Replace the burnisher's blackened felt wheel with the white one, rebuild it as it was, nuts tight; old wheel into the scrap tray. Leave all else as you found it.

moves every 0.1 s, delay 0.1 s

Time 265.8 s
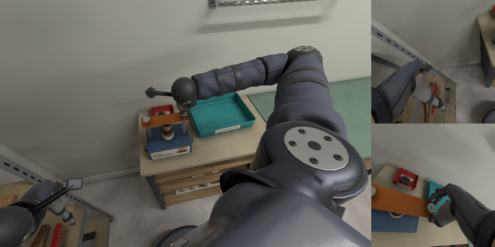C550 R498620361500600500507500600035t509521624i525571626m506570625r490541558l478541552e576559345 L416624277500600500568500427096t515512623i521394624m504394625r487393622l472396602e398613196 E457550

Rt503499500r500500504l500500504
Rl500500503
Rt501500500r500500502l500500502
Rr500500502
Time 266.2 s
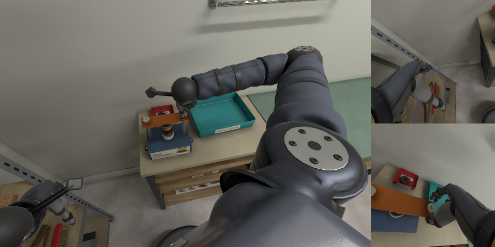C550 R498620361500600500507500600044t515517624i524576626m507577625r490540565l478539559e576559345 L416624277500600500568500427096t515512623i521394624m504394625r487393622l472396602e398613196 E457550

Rr500500502l500500502
Rr500500502
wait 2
R500494500t500492500i500508500m500508500
R502488500t500483500i500517500m500516500
R509488500500501500500t500476500i500524500m500524500
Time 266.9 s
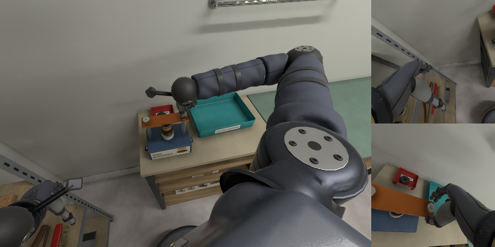C551 R498618361500600500507500600051t515514624i524580626m507580625r490540566l478539560e577558345 L416624277500600500568500427096t515512623i521394624m504394625r487393622l472396602e398613195 E457550

R518492500500502500500t501477498i500519499m500523500
R531495502500503500500i500513498
R542497503500506500500
R548499502500508500500
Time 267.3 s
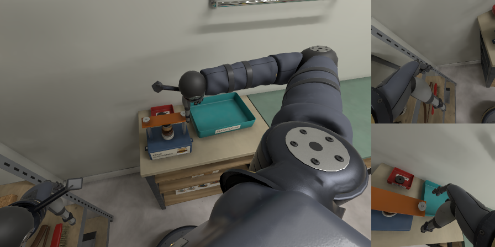C551 R509615362500600500511500599096t515489623i524604625m507606625r490540566l478539560e589557338 L416624277500600500568500427096t515512623i521394624m504394625r487393622l472396602e399613195 E457550

R549501502500509500500
R549502502500509500500
R548502502500508500500
R542501502500506500500e528497464
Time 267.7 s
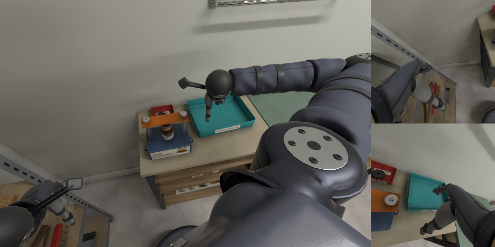C550 R530615363500600500524500597096t515488623i524606624m507606625r490540566l478539560e605554321 L416624277500600500568500427096t515512623i521394624m504394625r487393622l472396602e398613196 E457550

R535501502500504499500e521500469
R524501502
R515501501500501500500
R507501500
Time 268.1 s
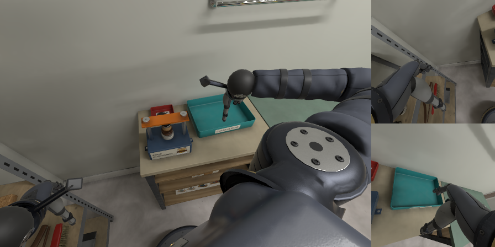C550 R544616364500600500529500596096t515488623i524606624m507606625r490540566l478539560e612553311 L416624277500600500568500427096t515512623i521394624m504394625r487393622l472396602e398613196 E457550

hold
hold
hold
hold
